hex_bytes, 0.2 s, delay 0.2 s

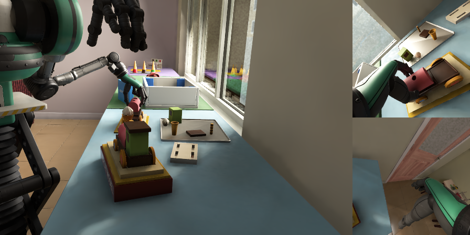R -101 4 460, 0 100 0, 78 0 -62, 96, tips 15 -12 123, 21 106 124, 4 106 125, -13 107 122, -28 104 102. L -181 288 1241, -1 100 -1, -100 -1 -4, 42, tips 15 -19 124, 24 -76 125, 6 -76 125, -11 -43 56, -22 -42 51. Base. Camera 1198, 1 27 96, 100 -5 0

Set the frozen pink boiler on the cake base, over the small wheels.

8008008008008008000008008008008008008008008008008008008008008008007F97FB860800800800B83800800800800800800800800800800800800800800800800800800
